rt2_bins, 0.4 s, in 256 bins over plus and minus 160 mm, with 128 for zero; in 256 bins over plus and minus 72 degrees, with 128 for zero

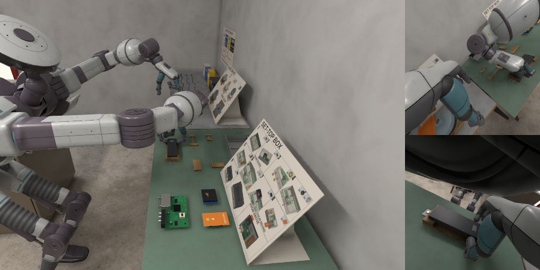R 657 161 22, -5 -16 -99, -99 -10 7, 31, tips 24 22 135, 24 92 136, 9 56 81. L 624 379 203, 0 0 -100, -97 26 0, 68, tips 21 2 153, 21 -118 154, 9 -54 92. Camera 765 -861 655, 4 87 -49, 100 -1 5

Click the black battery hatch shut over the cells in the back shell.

0 128 128 135 128 128 128 188 128 131 125 128 127 128 128 127 135 128 128 128 128 128 128 110 128 128 128 128 128 128 128 128 128
